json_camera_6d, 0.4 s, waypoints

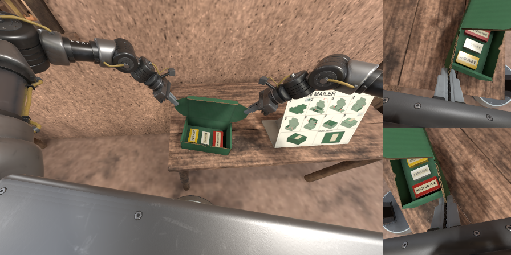R 264 -79 613, -51 32 80, 34 -78 53, 2. L -77 -125 647, 54 46 70, 1 83 -56, 2. Base. Head 8 55. Camera 651, 0 -57 -82
{"right": {"position": [0.264, -0.079, 0.613], "rotation": [-0.793, -0.536, -0.289, 0.336, -0.781, 0.527], "gripper": 0.002}, "left": {"position": [-0.077, -0.125, 0.647], "rotation": [0.841, -0.311, -0.442, 0.013, 0.829, -0.559], "gripper": 0.002}, "base": [0.000, 0.000, 0.000], "head": [0.141, 0.959]}

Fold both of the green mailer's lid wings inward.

{"right": {"position": [0.233, -0.049, 0.597], "rotation": [-0.376, -0.926, -0.026, 0.895, -0.370, 0.248], "gripper": 0.000}, "left": {"position": [-0.058, -0.089, 0.625], "rotation": [0.597, -0.794, -0.115, 0.704, 0.587, -0.400], "gripper": 0.000}, "base": [0.000, 0.000, 0.000], "head": [0.138, 0.958]}
